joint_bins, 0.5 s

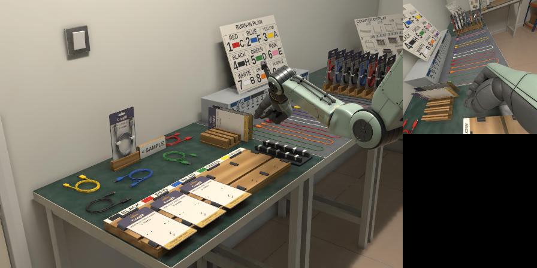R joints -2 21 83 -25 -67 113, 784 -48 132, 71 25 -66, 5 -95 -31, 0, tips 19 43 148, 21 69 150, 8 53 89, -13 49 80. Torso joints 732. Base. Camera -435 910 679, 80 -47 -37, -52 -85 -4

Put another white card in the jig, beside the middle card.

129 164 42 75 183 153 0 128 128 128 128 128 128 128 128 128 128 128 128 128 128 128 128
